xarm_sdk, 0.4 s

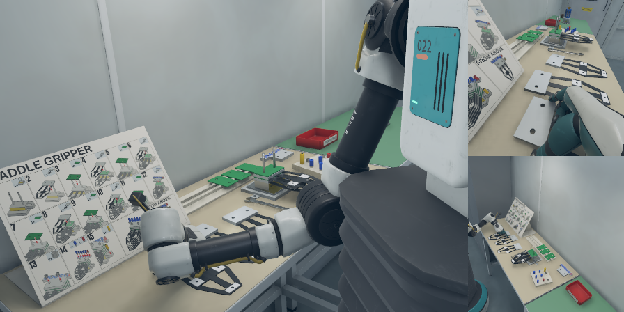R 420 -397 862, 32 -38 -87, -77 -63 0, 73, tips 15 -12 123, 15 107 123, 6 44 74, -10 41 66, -22 39 60. Base. Camera 358 451 1394, -10 -94 -33, -99 13 -7
arm.set_servo_cartesian([420.2, -396.6, 862.3, 180.0, -29.8, -50.6])
arm.set_gripper_position(645)
arm.move_thumb(15.0, -12.3, 122.9)
arm.move_index(15.1, 107.3, 123.1)
arm.move_middle(6.3, 43.7, 74.2)
arm.move_ring(-9.7, 40.6, 65.9)
arm.move_little(-21.6, 38.8, 59.7)
base.move(0.0, 0.0, 0.0)

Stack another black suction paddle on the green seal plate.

arm.set_servo_cartesian([424.2, -394.2, 862.4, 180.0, -29.8, -50.6])
arm.set_gripper_position(634)
arm.move_thumb(14.9, -12.4, 123.3)
arm.move_index(15.1, 104.7, 124.1)
arm.move_middle(6.2, 43.1, 74.7)
arm.move_ring(-9.7, 40.6, 66.0)
arm.move_little(-21.4, 38.8, 59.8)
